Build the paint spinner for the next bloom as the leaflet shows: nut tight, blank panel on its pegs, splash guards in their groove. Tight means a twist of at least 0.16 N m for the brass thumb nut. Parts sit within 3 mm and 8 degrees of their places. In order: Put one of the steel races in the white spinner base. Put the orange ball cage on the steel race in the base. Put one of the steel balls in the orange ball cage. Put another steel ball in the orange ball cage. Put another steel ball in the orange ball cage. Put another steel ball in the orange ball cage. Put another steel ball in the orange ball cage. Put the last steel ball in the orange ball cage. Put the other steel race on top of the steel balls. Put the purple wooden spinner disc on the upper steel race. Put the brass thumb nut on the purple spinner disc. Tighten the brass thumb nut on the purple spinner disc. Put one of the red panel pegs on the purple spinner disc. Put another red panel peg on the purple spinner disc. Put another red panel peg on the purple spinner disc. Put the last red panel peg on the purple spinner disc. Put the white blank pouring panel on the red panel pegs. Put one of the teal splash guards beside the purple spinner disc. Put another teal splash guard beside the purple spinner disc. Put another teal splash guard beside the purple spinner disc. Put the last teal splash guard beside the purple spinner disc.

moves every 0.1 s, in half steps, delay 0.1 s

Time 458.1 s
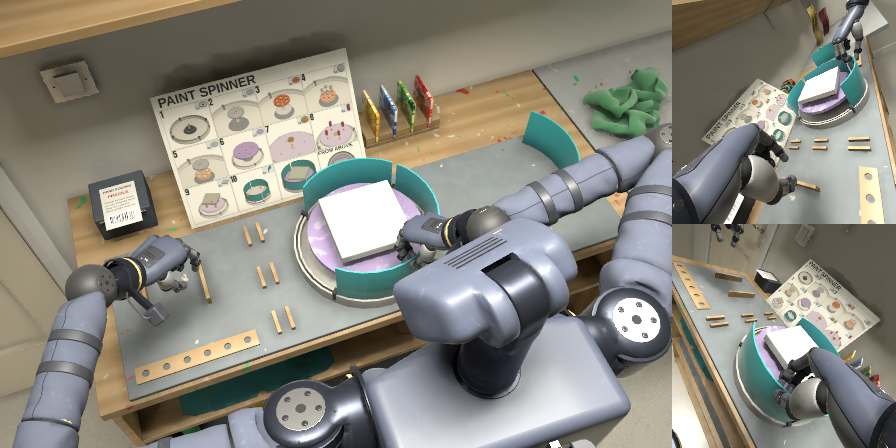C555 R529767415490599499425493566000t517543622i522557624m504554621r490540566l479539560e628704424 L427752400513597521448525418011t515470624i515434626m506456574r490460566l479461560e406710293

R500512498
R500510498
hold
hold
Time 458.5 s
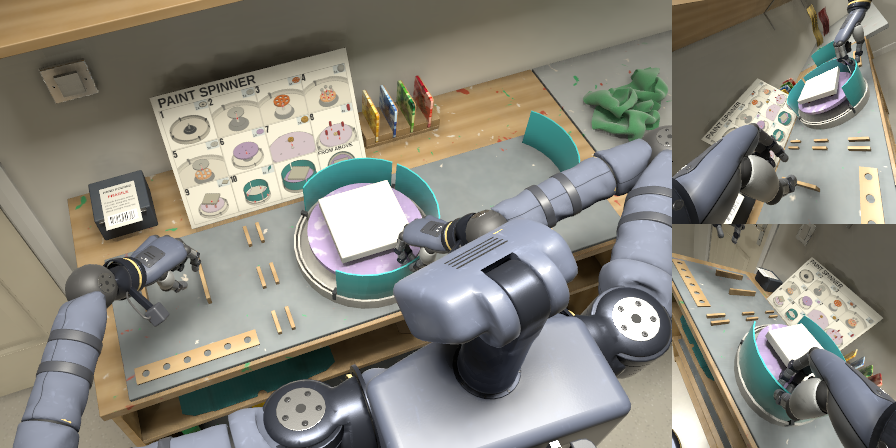C555 R529769414490599499425493566000t517543622i522557624m504554621r490540566l479539560e627706425 L427752400513597521448525418011t515470624i515434626m506456574r490460566l479461560e406710293

hold
Rt501507497i500496498m500497498
R500498500t500501500i500501500m500499500
R500496500t500499500i500502500m500502500
Rt500498500i500503500m500503500
R500492500t500498500m500503500
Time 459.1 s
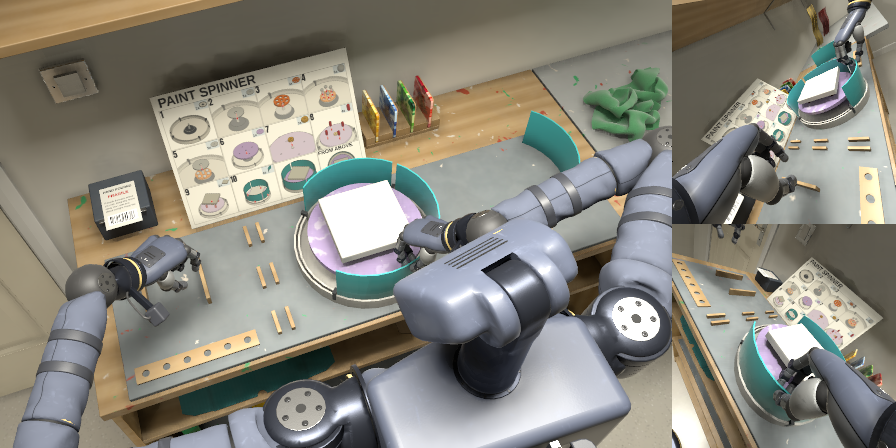C555 R529769414490599499425493566000t517541623i522559624m503555621r490540566l479539560e628705425 L427752400513597521448525418011t515470624i515434626m506456574r490460566l479461560e406710293

R500486500t500498500i500502500e502486499
R500476500i500499500m500499500e499476498
R502470500500502500500i500498500m500497500
R508466508500506500500t500496500i500499500m500499500
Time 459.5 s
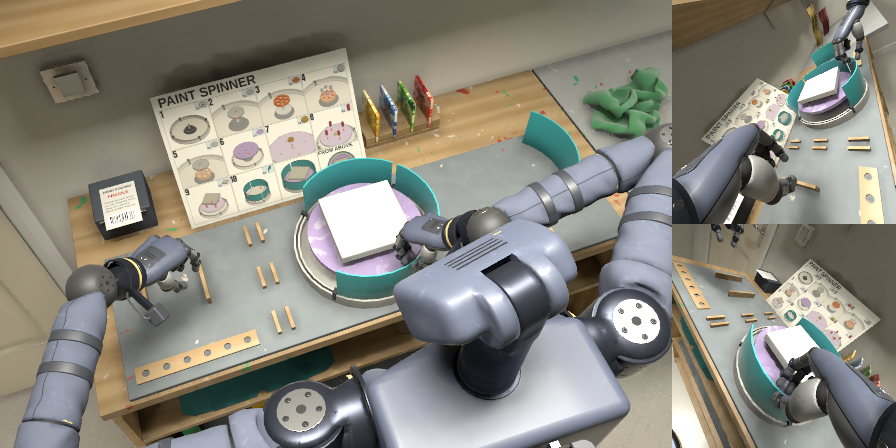C555 R529765414489599499426493566004t517539623i522560624m503557621r490540566l479539560e628701424 L427752400513597521448525418011t515470624i515434626m506456574r490460566l479461560e406710293

R521468517498512500500t499494501i501501501m501503503
R536476531498522500500t499493501i501503501m502506503
R549490544500530498500t498495501i501503501m502506503
R563498556500538498500i501502501m502504502
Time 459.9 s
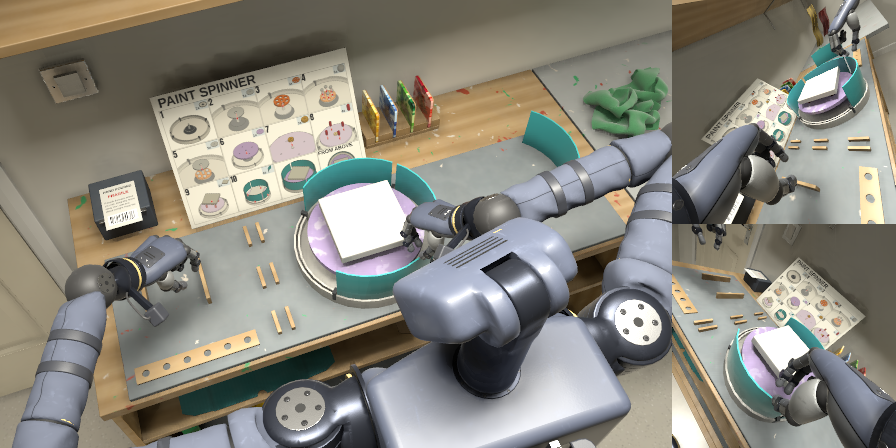C555 R533759418490599500432493573011t516534624i522561625m504558623r490540566l479539560e632699421 L427752400513597521448525418011t515470624i515434626m506456574r490460566l479461560e406710293

R573500566501544496500t499498500m501503501e548502468
R580500570499550496500t500499500e545500467
R582500572499550496500e540502468
R582500572499550498500e538504470
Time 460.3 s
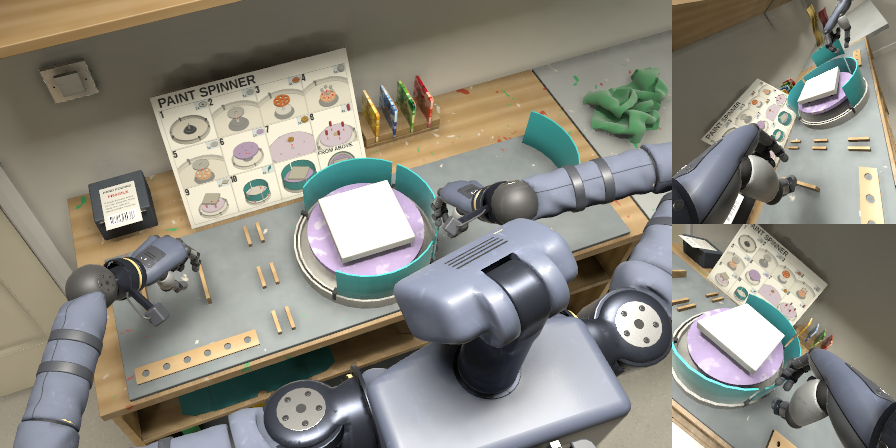C555 R548759432492600502458494591017t515531624i523563626m506563625r490540566l479539560e643700415 L427752400513597521448525418011t515470624i515434626m506456574r490460566l479461560e406710293

R582500572499550498500
R582498572499552496500
R582500572499552496500
R580500572499550496500
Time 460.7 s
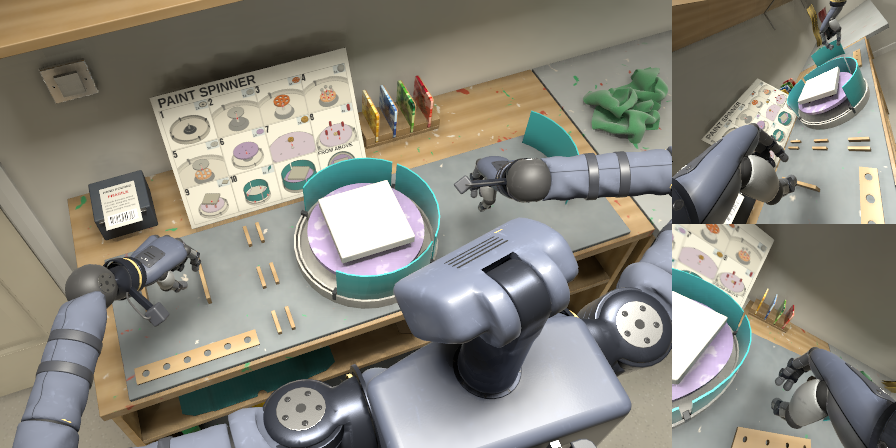C555 R566759447495600503494496600017t515531624i523563626m506563625r490540566l479539560e650701409 L427752400513597521448525418011t515470624i515434626m506456574r490460566l479461560e406710293

R580500572499550498500e506498493
R581498574499550498500e500494498
R581498574499550498500
R582498572499550498500
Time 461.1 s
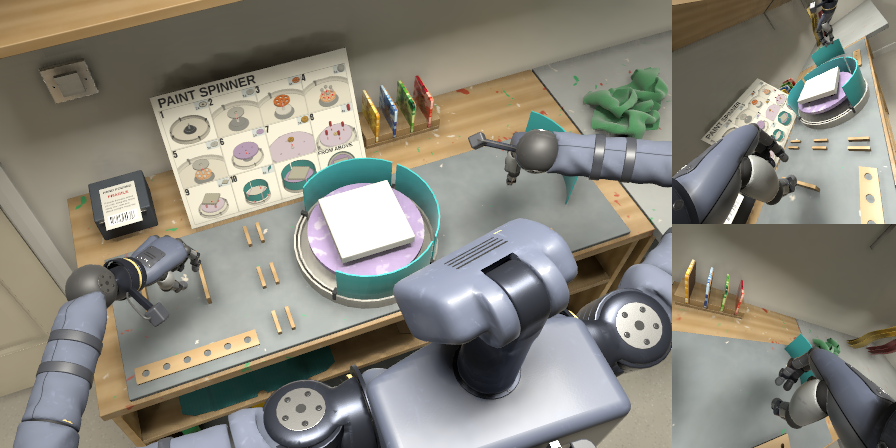C555 R585759465498600503536498593017t515531624i523563626m506563625r490540566l479539560e651702407 L427752400513597521448525418011t515470624i515434626m506456574r490460566l479461560e406710293

R582500572499550498500
R578500571499548498500
R574500569499546498500e477494521
R568500561498542500500e474492523
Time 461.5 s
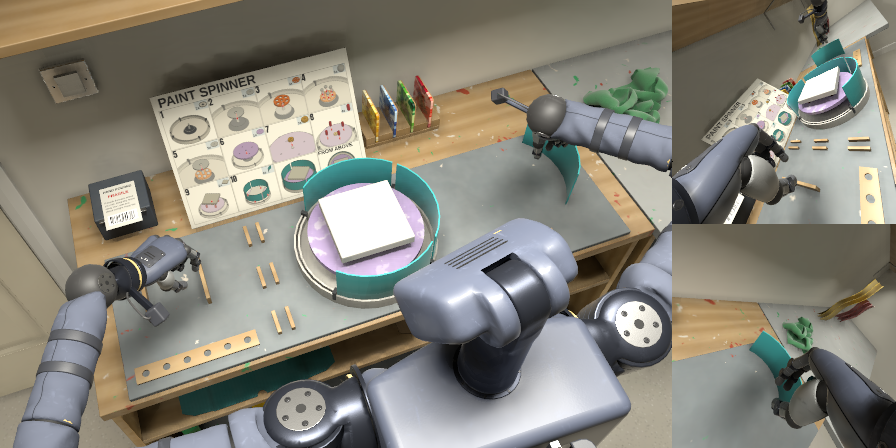C555 R601759479499600502564499577017t515531624i523563626m506563625r490540566l479539560e649702409 L427752400513597521448525418011t515470624i515434626m506456574r490460566l479461560e406710293

R561498555500538500500
R553498545500532500500
R544500539500528498500
R530512530500520498500
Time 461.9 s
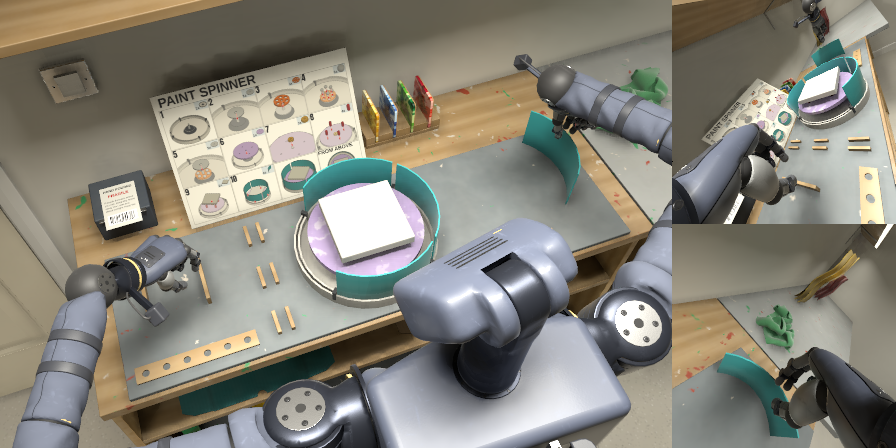C555 R615759492500600500584500554017t515531624i523563626m506563625r490540566l479539560e643702415 L427752400513597521448525418011t515470624i515434626m506456574r490460566l479461560e406710293

R520524519500514500500
R510526509
R505520503
R502512500
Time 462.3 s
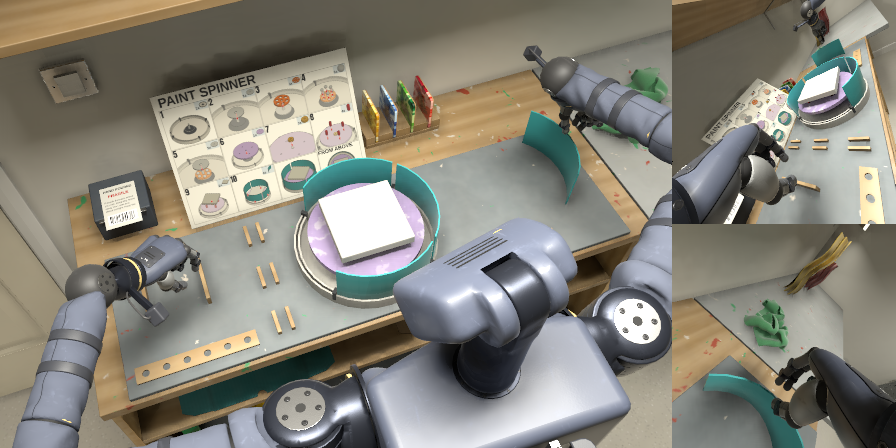C555 R619763495500600500589500546017t515531624i523563626m506563625r490540566l479539560e641703416 L427752400513597521448525418011t515470624i515434626m506456574r490460566l479461560e406710293

R500506500
hold
hold
hold
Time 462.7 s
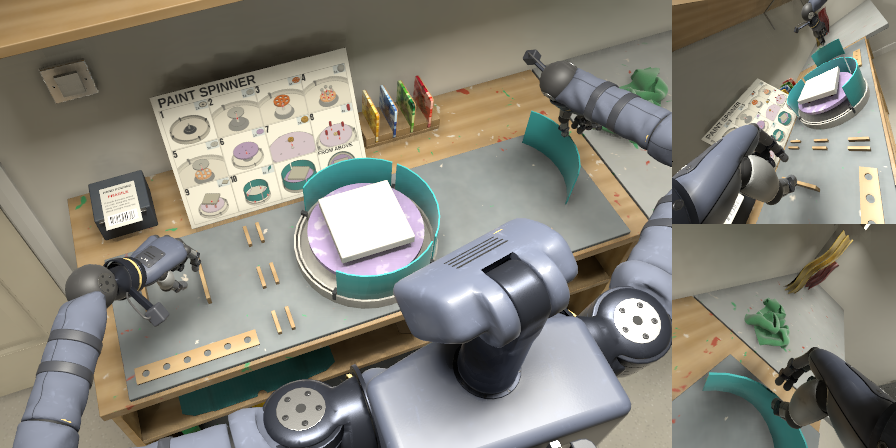C555 R619765496500600500588500547017t515531624i523563626m506563625r490540566l479539560e641704417 L427752400513597521448525418011t515470624i515434626m506456574r490460566l479461560e406710293

R500508498
R500518498
R500528500
R500530500
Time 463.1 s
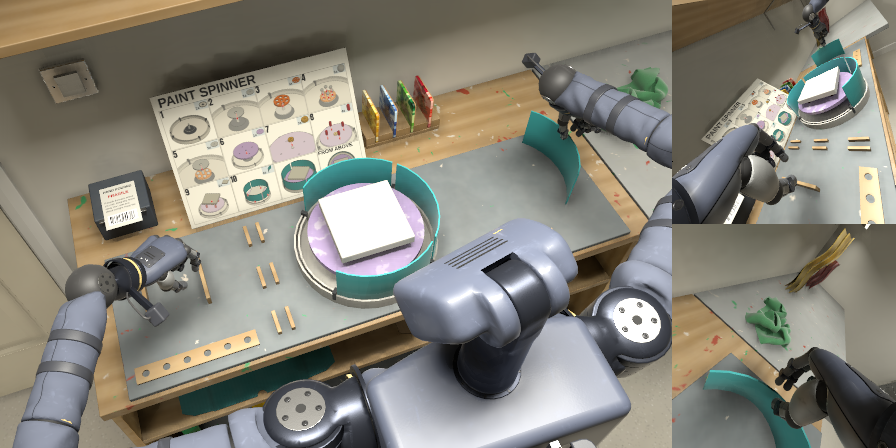C555 R619767495500600500588500547017t515531624i523563626m506563625r490540566l479539560e641705417 L427752400513597521448525418011t515470624i515434626m506456574r490460566l479461560e406710293

R500524500
R500516500
R500508500e495498505
Re498494501
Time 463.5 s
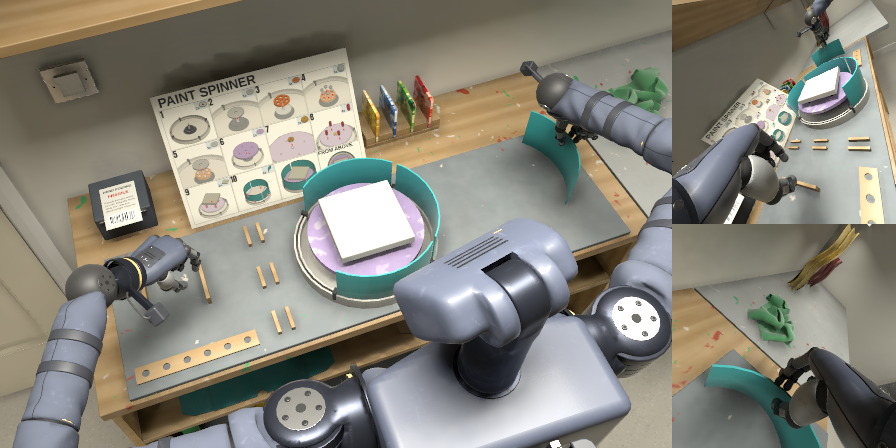C555 R619772495500600500588500547017t515531624i523563626m506563625r490540566l479539560e641707417 L427752400513597521448525418011t515470624i515434626m506456574r490460566l479461560e406710293

hold
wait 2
Rt501510499i498492498m499492497
Rt501512498
Rt501512498i498492498m499493497
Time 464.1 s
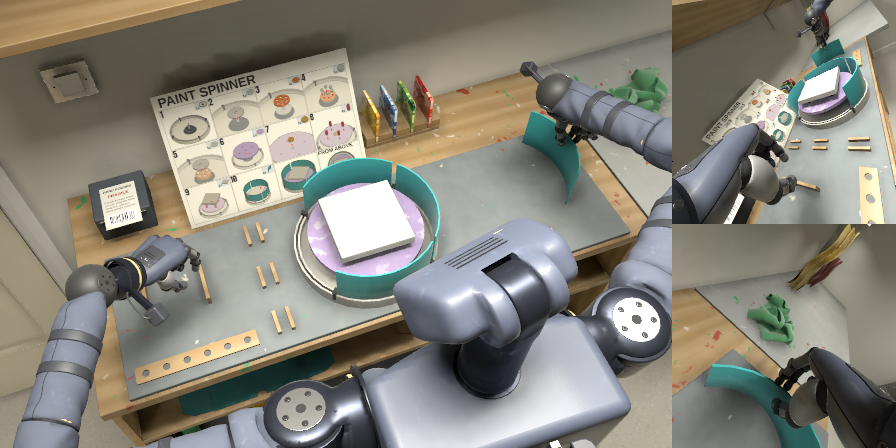C555 R619772495500600500588500547014t515532624i523561625m506562624r490540566l479539560e640706417 L427752400513597521448525418011t515470624i515434626m506456574r490460566l479461560e406710293

Rt502512497i499492497m499493496
Rt502513496i499492497m500493496
Rt502515494m500493496
Rm500493496
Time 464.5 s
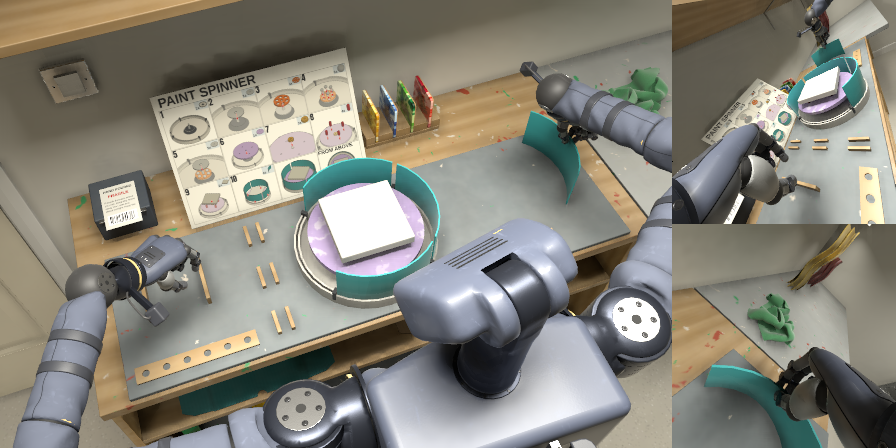C555 R619772495500600500588500547000t516542623i521556624m504554621r490540566l479539560e641706417 L427752400513597521448525418011t515470624i515434626m506456574r490460566l479461560e406710293

hold
hold
R500488500
R500472500
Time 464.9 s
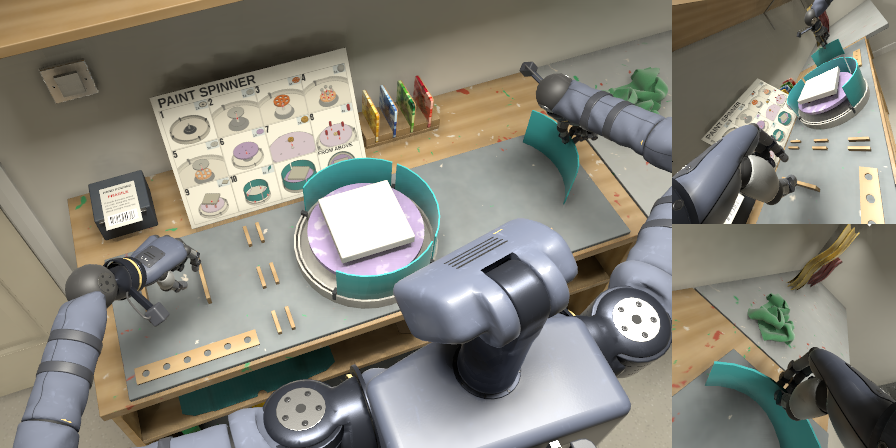C555 R619772495500600500588500547000t516543623i521556624m503553620r490540566l479539560e641706417 L427752400513597521448525418011t515470624i515434626m506456574r490460566l479461560e406710293

R500444500
R500420500
R499402498
R497396497e497460497
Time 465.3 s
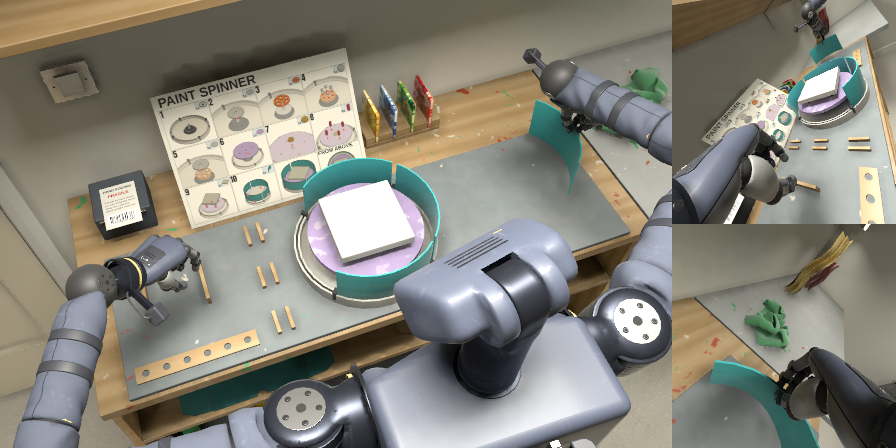C555 R619759496500600500588500547000t517543623i521556624m503552620r490540566l479539560e642701416 L427752400513597521448525418011t515470624i515434626m506456574r490460566l479461560e406710293

R483406492e492460498
R462424485e487468503
R436456473498498500500e482480508
R417482466498492500500e479486512
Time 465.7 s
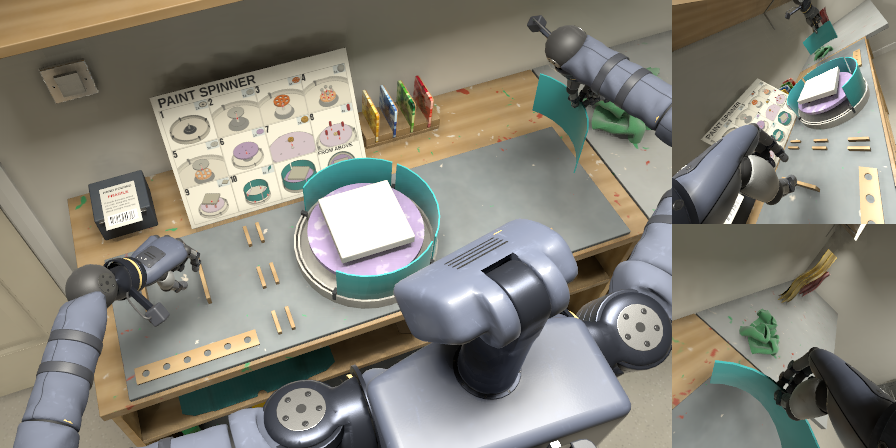C555 R615742494500600500589500546000t517542623i521556624m503552620r490540566l479539560e640695416 L427752400513597521448525418011t515470624i515434626m506456574r490460566l479461560e406710293

R418498465500482498500e486490507
R421498467500470500500
R422500465500456502500
R418500463500444502500
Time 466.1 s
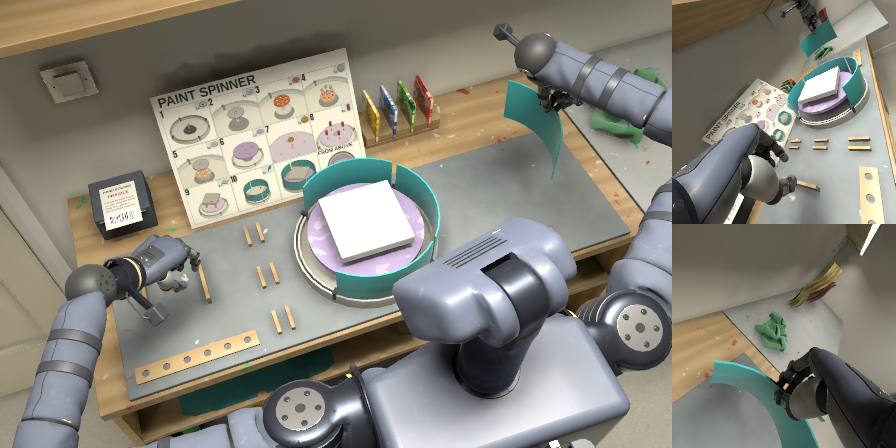C555 R598739486501600500582499558000t517542623i521556624m503552620r490540566l479539560e637693417 L427752400513597521448525418011t515470624i515434626m506456574r490460566l479461560e406710293

R413500461500436500500
R407500460502434500500e503496497
R405500459501432502500e500494498
R405498459500432502500
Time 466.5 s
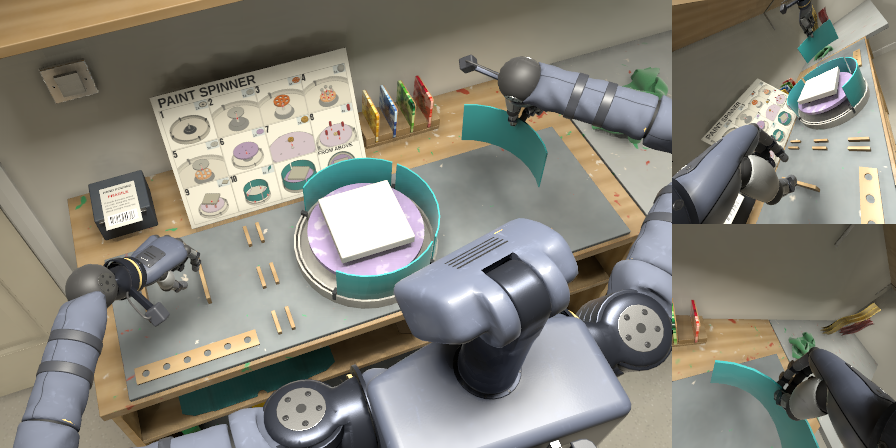C555 R577740477500600501543499590000t517542623i521556624m503552620r490540566l479539560e638693416 L427752400513597521448525418011t515470624i515434626m506456574r490460566l479461560e406710293

R405500459500432502500
R405502459500432502500
R405500459500432502500e488502509
R405500459499432504500e483498510
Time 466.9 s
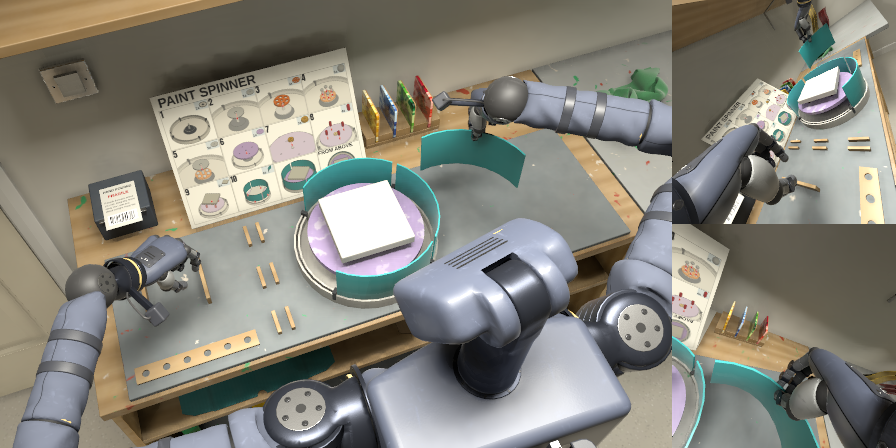C555 R559740469499600501500499600000t517543623i521556624m503552620r490540566l479539560e636693418 L427752400513597521448525418011t515470624i515434626m506456574r490460566l479461560e406710293

R405498459499432504500e474498515
R403500459500432502500e467500519
R405500459500432502500
R404500461499432504500
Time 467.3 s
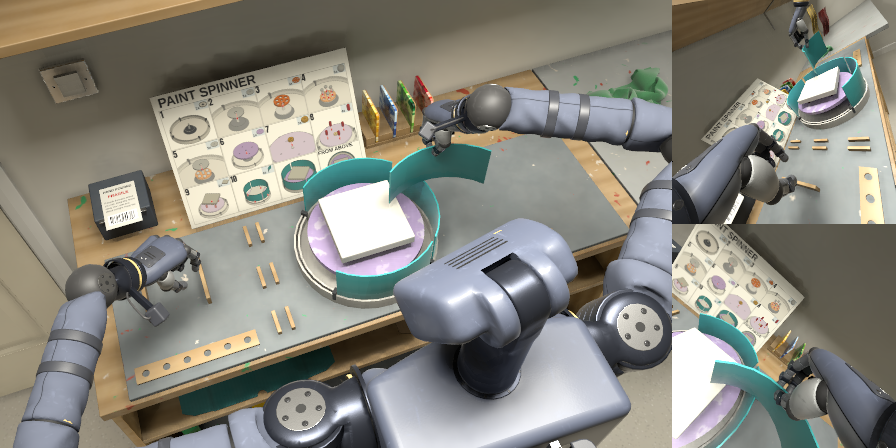C555 R538740460498600500452499588000t517543623i521556624m503552620r490540566l479539560e631693421 L427752400513597521448525418011t515470624i515434626m506456574r490460566l479461560e406710293

R404500461499432504500
R404500461500434502500
R402500461500434502500e430512527
R402500461497432503500e422516525
